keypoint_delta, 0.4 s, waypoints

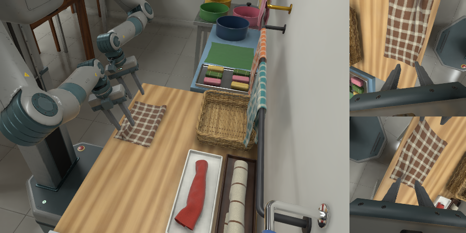R -171 729 762, 34 94 3, 93 -34 11, 47. L -150 728 961, 34 94 2, -93 34 -10, 48. Base. Camera 1616, 2 67 75, 100 -3 0

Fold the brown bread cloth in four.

R601491495445496477433529534 L526493476442498473438530535 B500500500
